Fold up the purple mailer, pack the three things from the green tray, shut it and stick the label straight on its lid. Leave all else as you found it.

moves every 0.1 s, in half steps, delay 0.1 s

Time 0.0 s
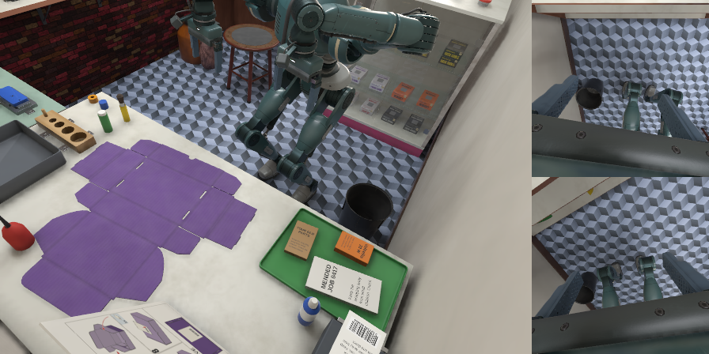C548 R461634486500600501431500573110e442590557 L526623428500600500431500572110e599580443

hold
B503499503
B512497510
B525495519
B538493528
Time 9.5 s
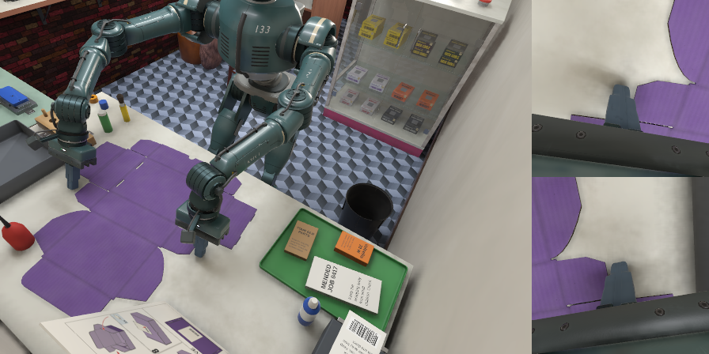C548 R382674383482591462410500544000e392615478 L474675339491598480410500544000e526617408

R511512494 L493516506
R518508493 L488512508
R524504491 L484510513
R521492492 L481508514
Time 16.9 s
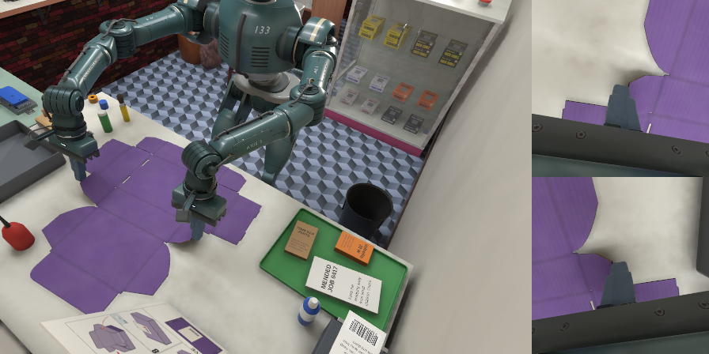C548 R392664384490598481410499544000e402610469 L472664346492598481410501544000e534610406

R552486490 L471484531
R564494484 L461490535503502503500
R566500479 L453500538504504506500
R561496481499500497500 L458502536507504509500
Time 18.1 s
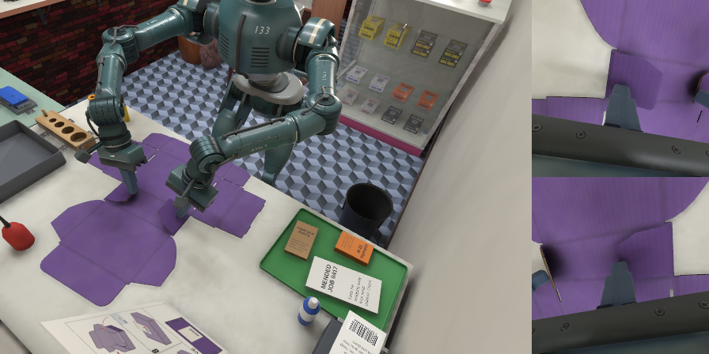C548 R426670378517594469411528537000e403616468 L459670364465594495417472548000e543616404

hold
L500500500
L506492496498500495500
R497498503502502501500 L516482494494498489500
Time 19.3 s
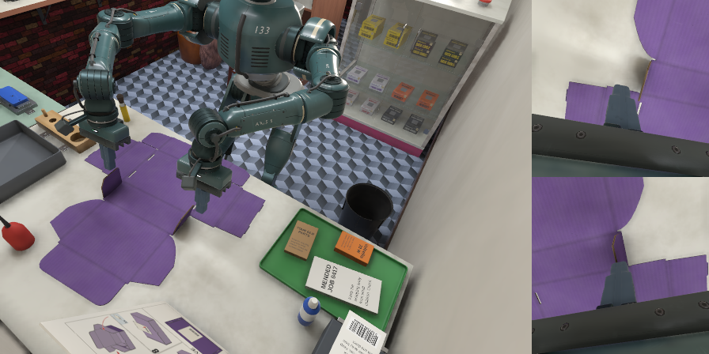C548 R411653386491598481410501544000e402602470 L475653356491598481410500544000e544603405

R500502500
hold
hold
hold
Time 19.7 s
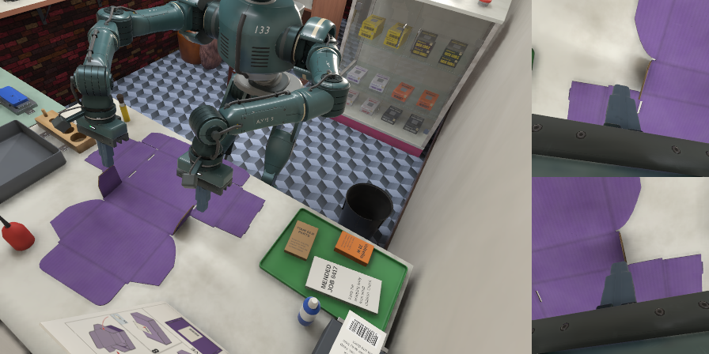C548 R411653386491598481410500544000e402603470 L475653356491598481410500544000e544603405

hold
R500494500 L500494500
R500482500e502480501 L500482500e500480500
R500466500e502464501 L500466500e500464500
R500452500e503456499 L500452500e500456500
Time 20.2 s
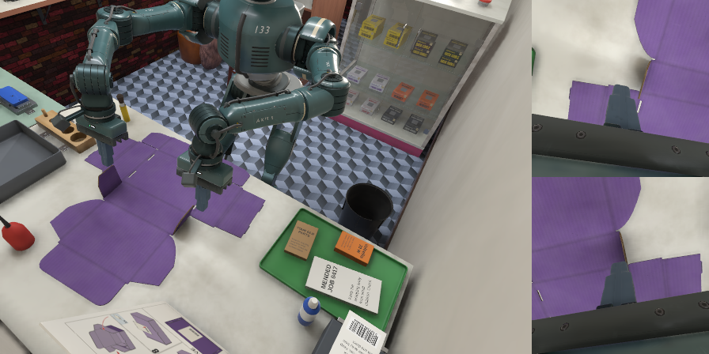C548 R411650386491598481410501544000e403599470 L475650356491598481410500545000e544599405

R500450500e503458499 L500450500e500458500
R500458500e500460500 L500458500e500460500
R500464500e500462500 L500464500e500462500
R500464500e500462500 L500464500e500462500
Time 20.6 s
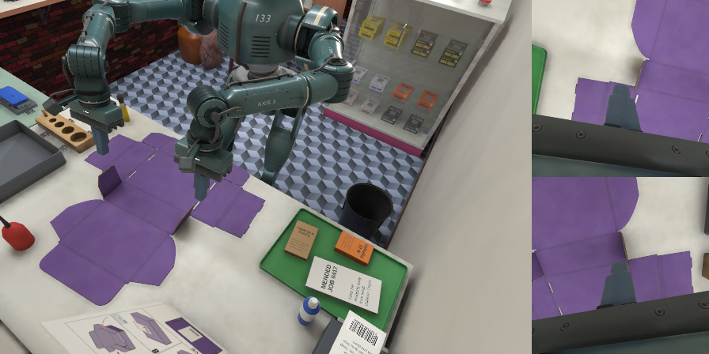C548 R411640386491598481410501544000e403590470 L475640356491598481410500545000e544590405

R500462500e500462500 L500462500e500462500
R500462500e500462500 L500462500e500462500
R500464500e500464500 L500464500e500462500
R500464500e500464500 L500464500e500464500
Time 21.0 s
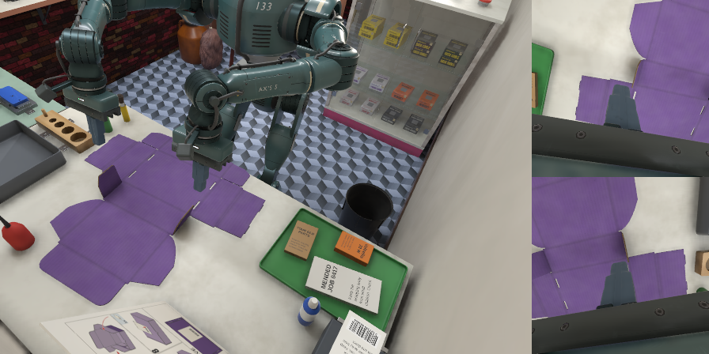C548 R411632386491598481410501544000e403582470 L475632356491598481410500545000e544582405

R500466500e500466500 L500466500e500466500
R500466500e500466500 L500468500e500468500
R500474500e498470499 L500474500e501470498
Re498478499 L500486500e501478498
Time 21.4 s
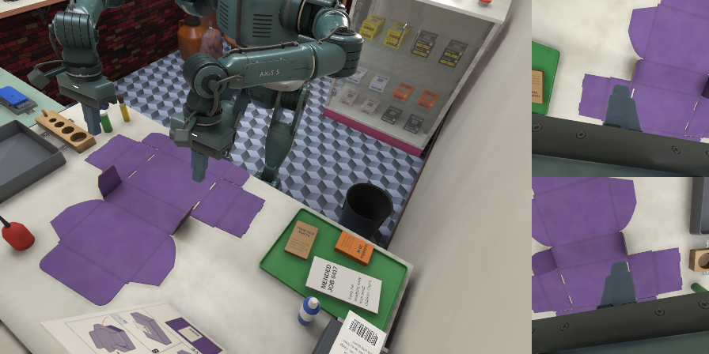C548 R411625386491598481410500544000e403575470 L475625356491598481410500545000e544575405

hold
R500502500
hold
hold
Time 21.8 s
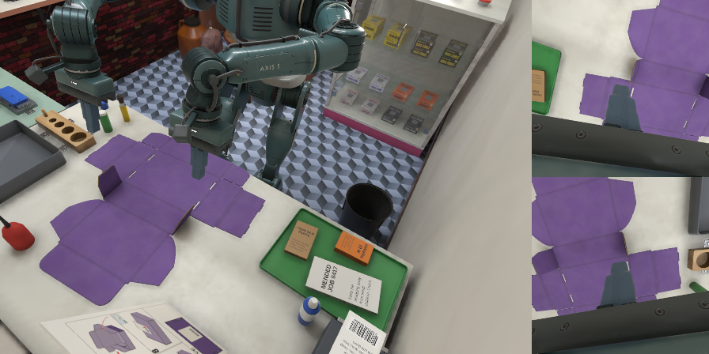C548 R411624386491598481410500544000e403574470 L475624356491598482410500544000e544574405

R513518506503500499519 L507516534492500503500
R526538509507500499500 L515534565486500507500
R536548513510500498535 L522544586483500510500
R537550514511500496500 L522548595480500511500
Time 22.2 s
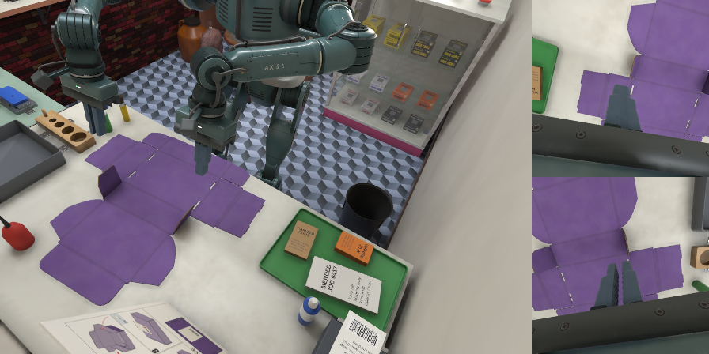C548 R414629387492598485410500544017e403577469 L477629365488596474410501544000e556576405

R537556516511502494536 L523554602480500511500e568514508
R539558515511500494500 L523554602480500511500e553516508
R541558516511500496536 L523552602480500511500e539520506
R539558515511500496500 L524552604480502511500e524526504
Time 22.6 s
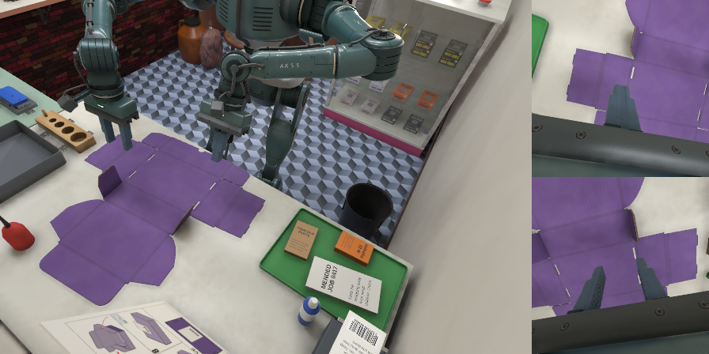C548 R423641391496600493410500544053e406583467 L482640385481589459410501544000e568579407

R533558514509500495528 L525552603481502509500
R528562512506500496500 L525556598481500509500
R520564509505500498515 L523564593483500510500
R514566504503500497500 L524574585488500508500e475566498
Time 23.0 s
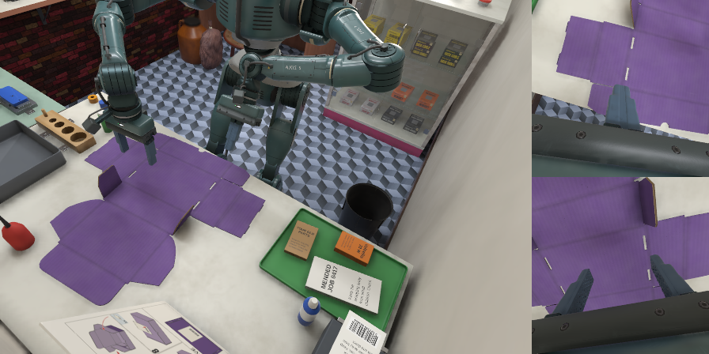C548 R429654394498600499410499544089e409590465 L488651407474580447411500545000e568589406

R510568502 L523584571491500505500e470568500
R504568502 L522590555e473570506
R502552501500500500500 L516572538
R500526500 L510536517
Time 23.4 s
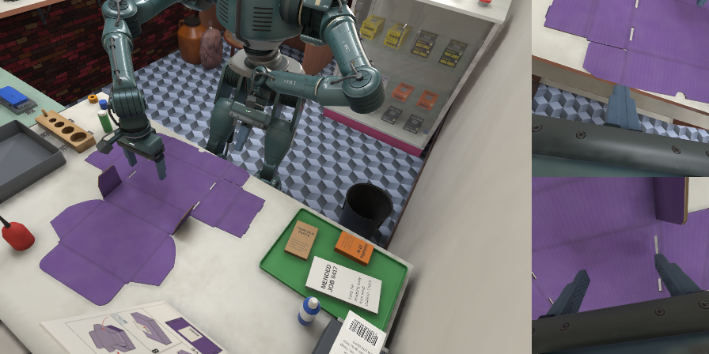C548 R431668394500600500410500544090e412597464 L492669421471576442411500545000e563603407

hold
hold
hold
R500516500
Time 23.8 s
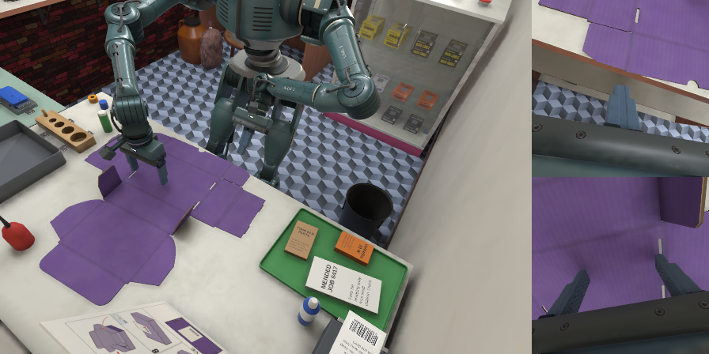C548 R431670394500600500410500544090e412598464 L493671422471576442411500545000e563604407

R500532500
R500534500
R501524498
R500518500500500500500
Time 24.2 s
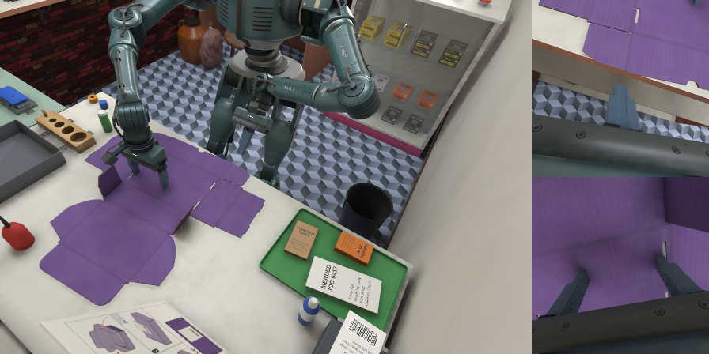C548 R431674394499600500410500545090e414600464 L493671422471576442411500545000e563604407

R503518499
R512518498
R524518500
R537518501e517502492
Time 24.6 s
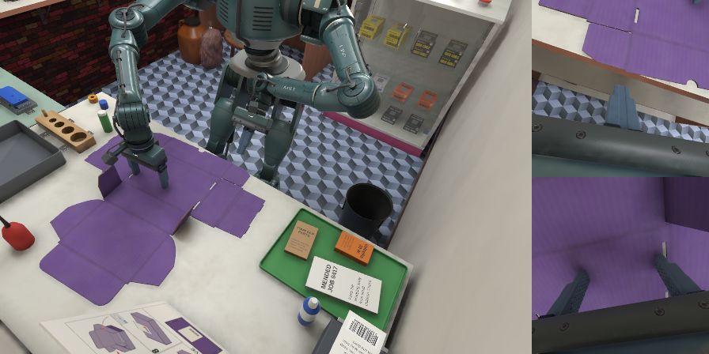C548 R432674394499600500411499545090e414601464 L493671422471576442411500545000e563604407

R542520503
R540520504
R537520505
R531520505
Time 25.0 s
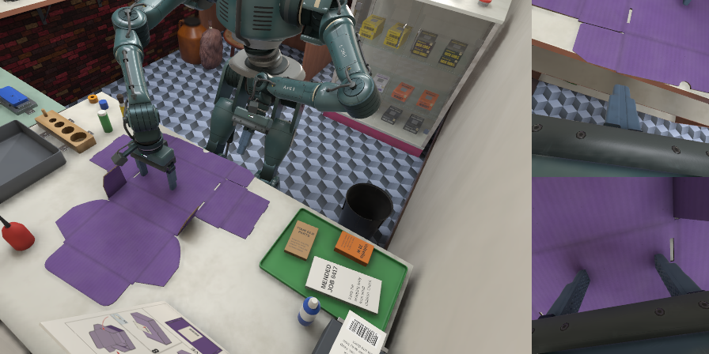C548 R438674394499600499411499545090e417600462 L493671422471576442411500545000e563604407

hold
hold
hold
R514520508 L498502499
R516520513 L494504499
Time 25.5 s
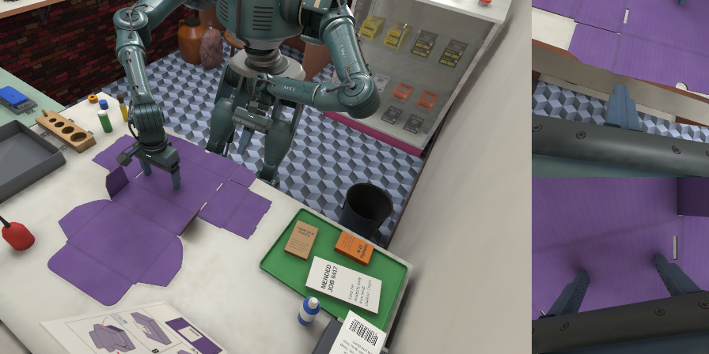C548 R439674394499600499411499545090e417600462 L493671422471576442411500545000e563604407

R515520515 L493504501
R513520516 L493504501
R515520520 L493504501
R514520519 L493504501500502500500
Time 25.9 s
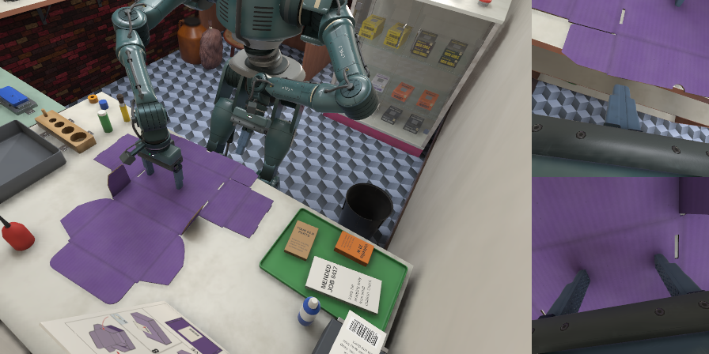C548 R441674395499600499411499545090e416599463 L492672423471576442411500545000e561605407

R507520514 L495504502
R500520511 L496504500
hold
hold
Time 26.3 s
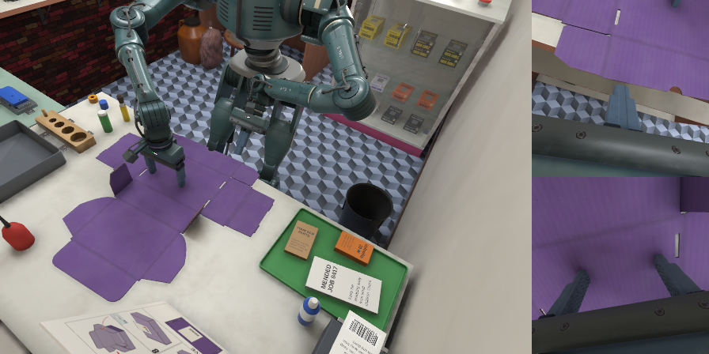C548 R442674396499600499410500545090e415599463 L491673423470576442411500545000e560606407

hold
L498520499
L499536497
L497534488
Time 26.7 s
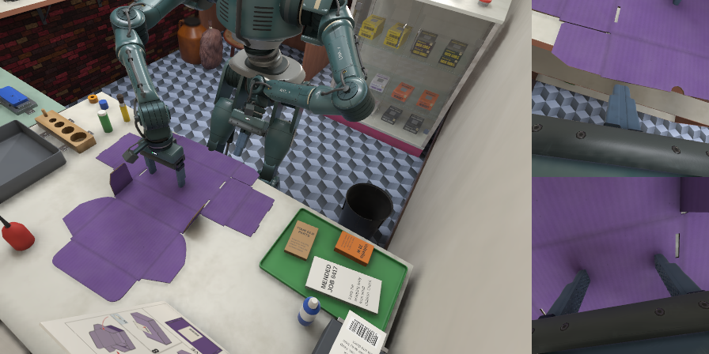C548 R442674396499600499410500545090e415599463 L491676423471576443411500545000e560608408

L492520479e496498498
L490498483
L493480491
L497470492
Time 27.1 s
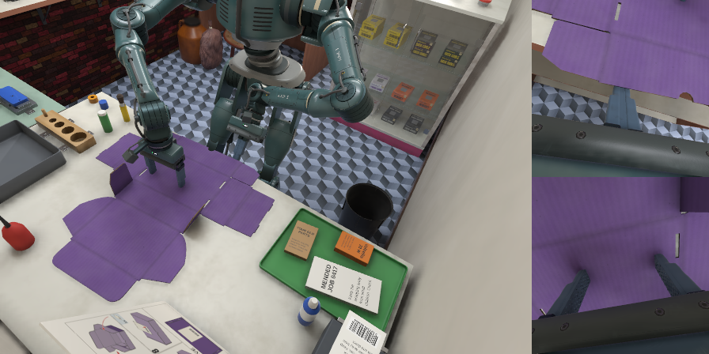C548 R442674396499600499410500545090e415600463 L489677420471577443411500546000e560606407

L496468489
L492462483500500500500
L488454477503502499500e507462494
R499520508 L483452469510502498500e514450493
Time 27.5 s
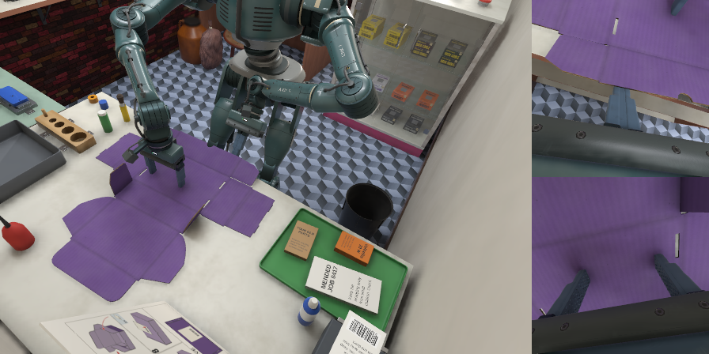C548 R442674396499600499411500545090e415600463 L488670418471578444411500546000e562601406

L479456463519504495500e522442494
L477464457528504495500e525444498
L476472455534504493500e522450499
L477480453534504493500e509458500
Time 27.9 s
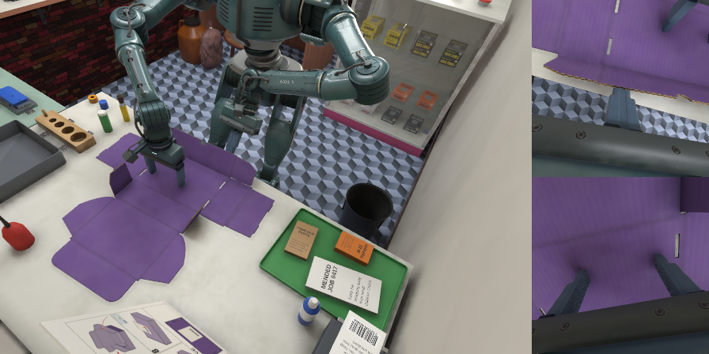C548 R442674396499600499411500545090e415600463 L484662411474588462413495548000e566590406

L476490450535504494500e501470498
L476500450535504494500
L476510450533502495500
L475522452523502497500
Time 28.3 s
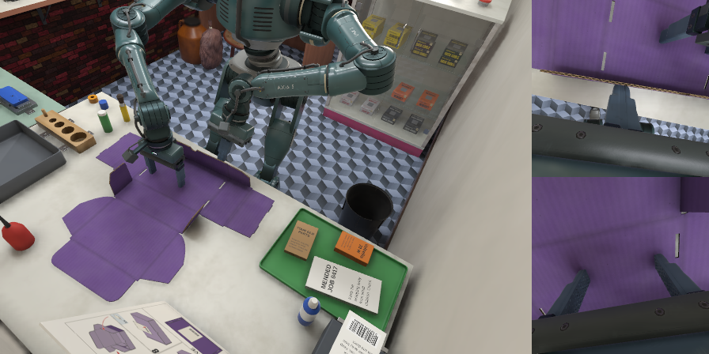C548 R442674396499600499411500545090e415600463 L480662402478597486413487548000e564586405

L476530455512500498500
L482534466504500500500
L489532476
L492524483
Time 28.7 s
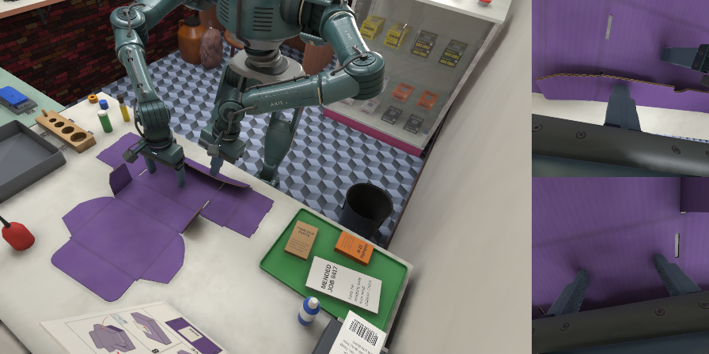C548 R442674396499600499411500545090e415600463 L476666395478597492414484548000e560589405

L495522487
hold
hold
hold
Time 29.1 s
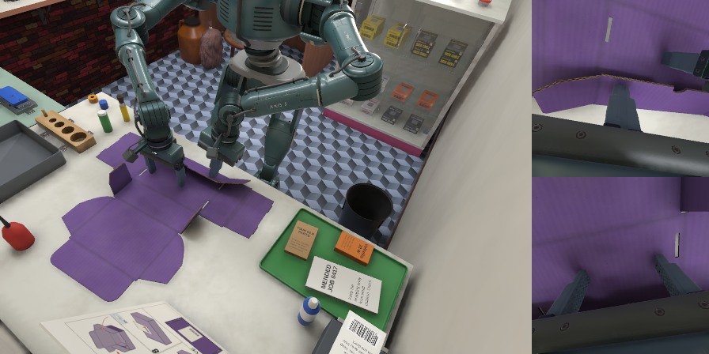C548 R442674396499600499411500545090e415600463 L476667395478597492414484548000e559590405

hold
hold
hold
hold
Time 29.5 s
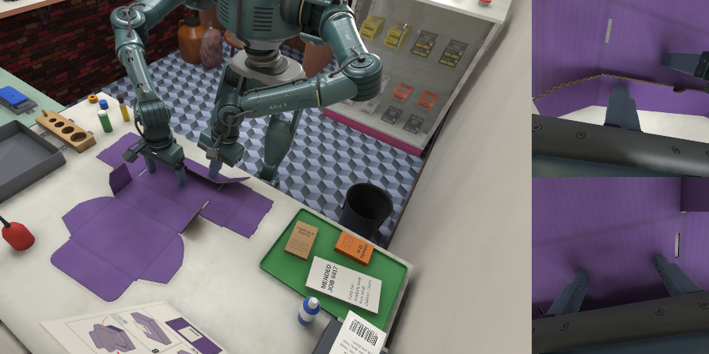C548 R442674396499600499411500545090e415600463 L476667395478597492414484548000e559590405

hold
hold
hold
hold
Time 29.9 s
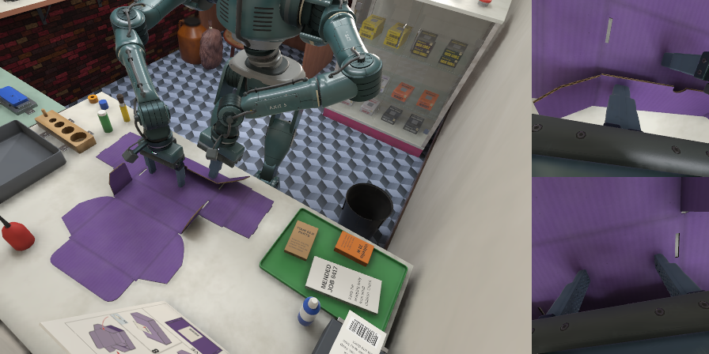C548 R442674396499600499411500545090e415600463 L476667395478597492414484548000e559590405

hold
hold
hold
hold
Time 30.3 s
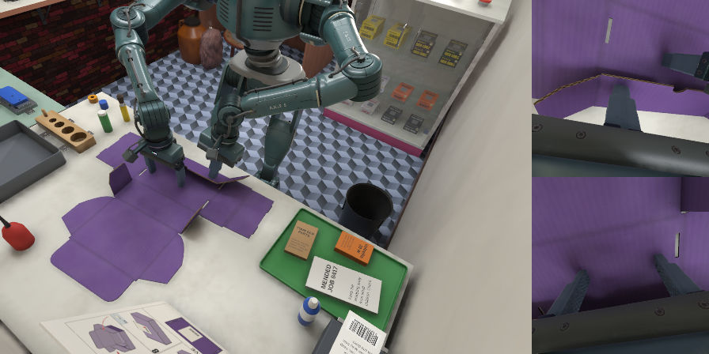C548 R442674396499600499411500545090e415600463 L476667395478597492414484548000e559590405

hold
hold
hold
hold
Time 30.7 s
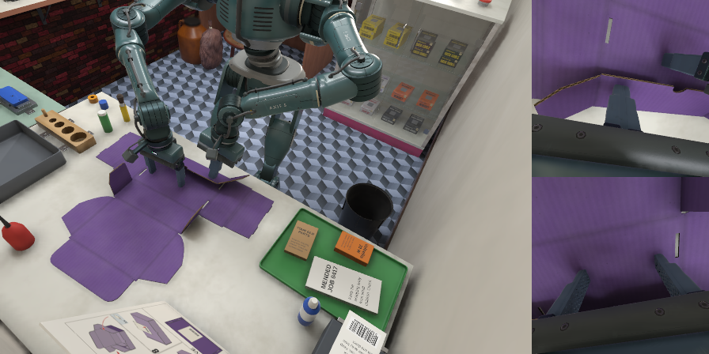C548 R442674396499600499411500545090e415600463 L476667394478597492414484548000e559590405

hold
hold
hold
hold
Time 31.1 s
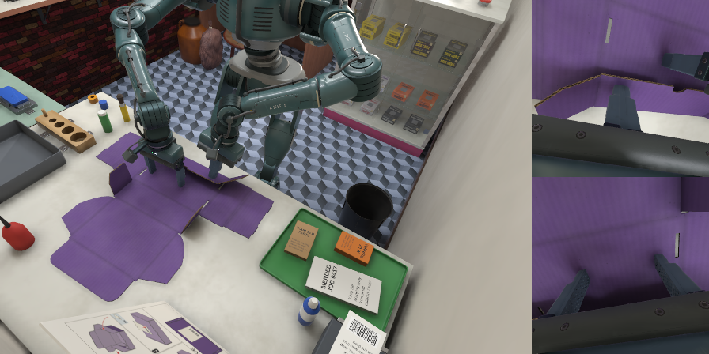C548 R442674396499600499411500545090e415600463 L476667394478597492414484548000e559590405

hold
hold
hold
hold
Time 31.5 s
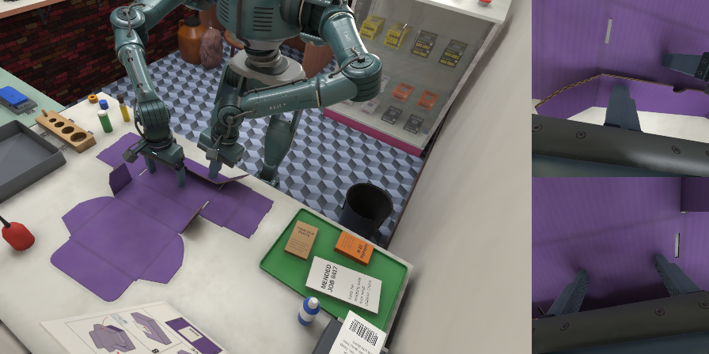C548 R442674396499600499411500545090e415600463 L476667394478597492414484548000e559590405

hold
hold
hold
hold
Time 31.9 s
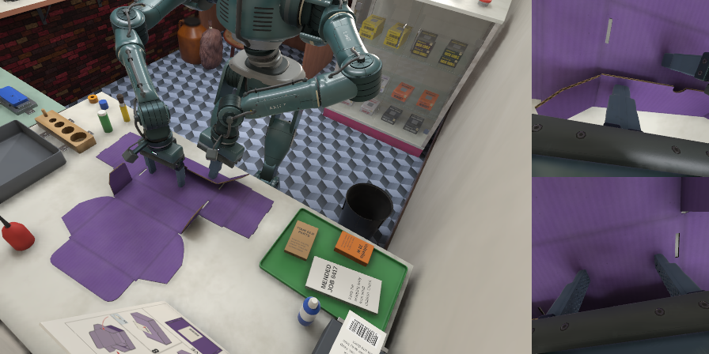C548 R442674396499600499411500545090e415600463 L476667394478597492414484548000e559590405

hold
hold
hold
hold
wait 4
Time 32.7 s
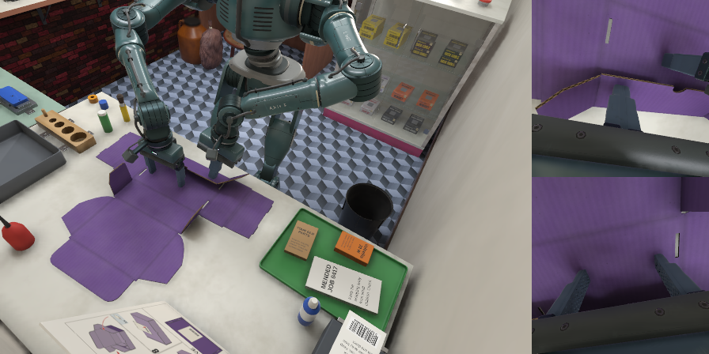C548 R442674396499600499411500545090e415600463 L476667394478597492414484548000e559590405

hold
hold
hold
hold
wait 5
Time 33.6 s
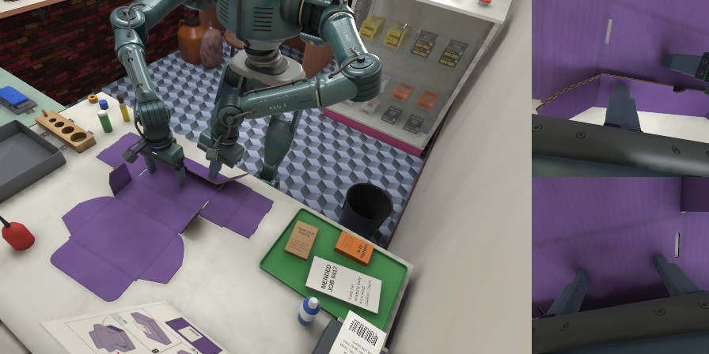C548 R442674396499600499411500545090e415600463 L476667394478597492414484548000e559590405

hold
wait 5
L501504498
L511484516
L520464535498500499500
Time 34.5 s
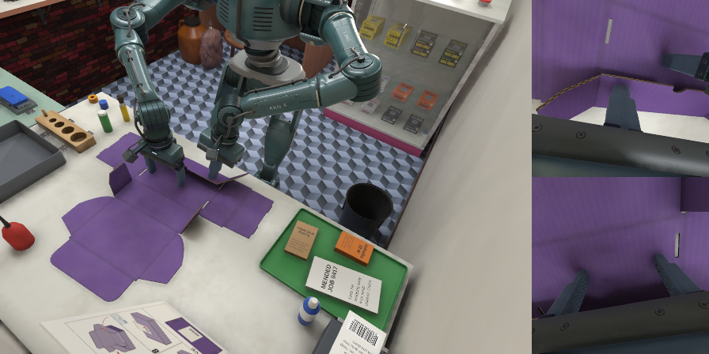C548 R442674396499600499411500545090e415600463 L476667395478597492414484548000e560589405

L524466545486498503500
L523478547472498505500e529480504
L525490552467498505500e521488502
L526494551469496506500e511500500
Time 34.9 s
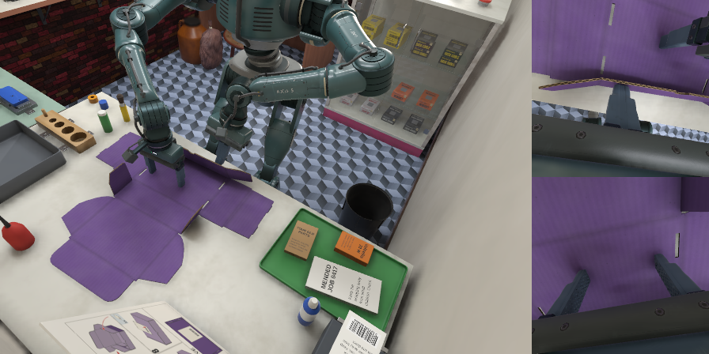C548 R442674396499600499411500545090e415600463 L481660404476594478413489549000e566586406

L516498533481498505500
hold
L498502499498500499500
hold
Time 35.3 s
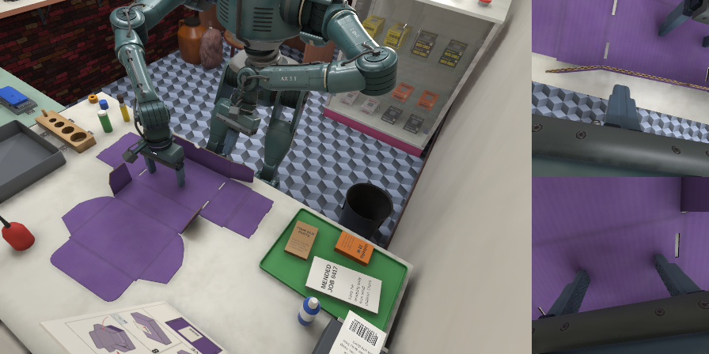C548 R442674396499600499411500545090e415600463 L484660410473590466413493549000e566586406

hold
R499476506503516499494 L504474495506474501511
R499436506503532499483e481458505 L508450492512450503519
R498406506498550499500e474440504 L513452490512440503500
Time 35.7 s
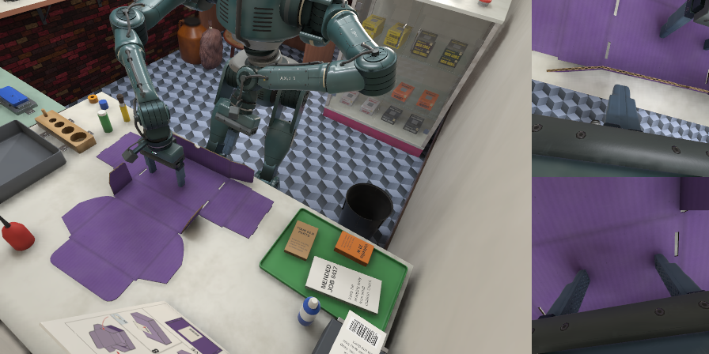C548 R442671397499600501414499551085e413596463 L484656409477591465408491537002e566585406

R495410515497562501485 L518472488512440503520
R487432534496568505500 L521488483512440503500
R483458554495568507493 L522496479512440503509e496500500
R477480573494568508500 L524502480512438503500
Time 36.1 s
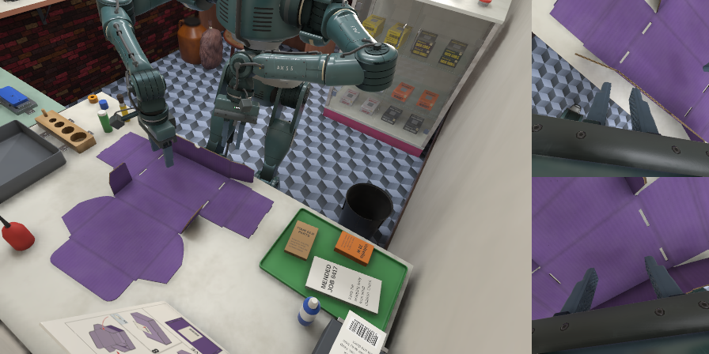C548 R440654402497600498445500584061e404586468 L488651406491594466401488493031e565584406

R471496586492568509494 L524506480512440503506
R469502591491570511500e444480548 L525510478512440503500
R469504591493568512494e455478544 L525508478512440503506
R471502592493568512500 L524508480512440503500
